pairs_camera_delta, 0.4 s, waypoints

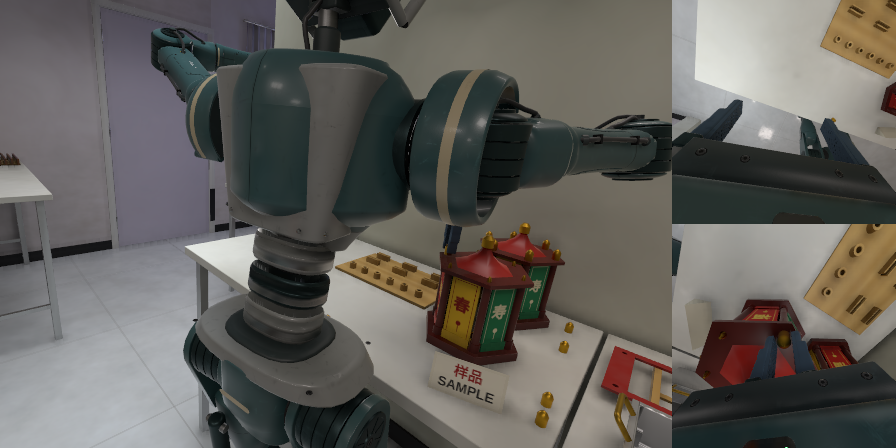R 274 53 845, -10 96 27, -1 -28 96, 22. L -141 -219 1028, -8 96 28, 81 22 -54, 110. Base. Camera 463, 9 -96 -27

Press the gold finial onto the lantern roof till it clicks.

R: position x=+1 y=-7 z=-3 rotation rx=+0.3 ry=+0.2 rz=-0.5 grip=+10 | L: position x=+0 y=+0 z=+0 | base forward=+0 left=+0 turn_left=+0.0
